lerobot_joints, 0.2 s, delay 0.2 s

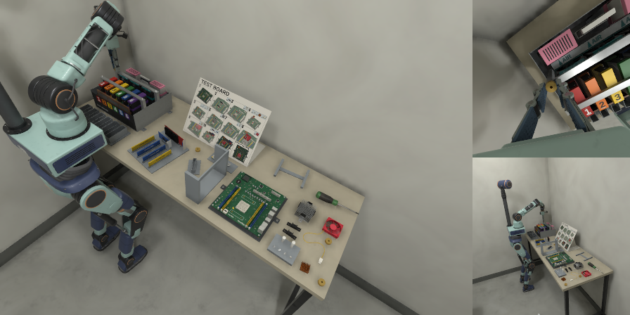R joints -9 63 54 71 -50 70 81, 527 365 186, 0 0 -100, -30 -95 0, 25. Torso joints 407. Base. Camera -302 -895 1009, 61 31 -73, 55 -83 11
{"j1.pos": -8.7, "j2.pos": 63.0, "j3.pos": 53.8, "j4.pos": 70.8, "j5.pos": -50.1, "j6.pos": 69.7, "j7.pos": 80.5, "grip.pos": 18, "t1.pos": 407.1, "forward.pos": 0.0, "left.pos": 0.0, "turn_left.pos": 0.0}

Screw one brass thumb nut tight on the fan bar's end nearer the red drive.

{"j1.pos": -10.2, "j2.pos": 61.2, "j3.pos": 50.3, "j4.pos": 70.8, "j5.pos": -46.5, "j6.pos": 68.2, "j7.pos": 101.5, "grip.pos": 12, "t1.pos": 406.1, "forward.pos": 0.0, "left.pos": -0.1, "turn_left.pos": 0.0}
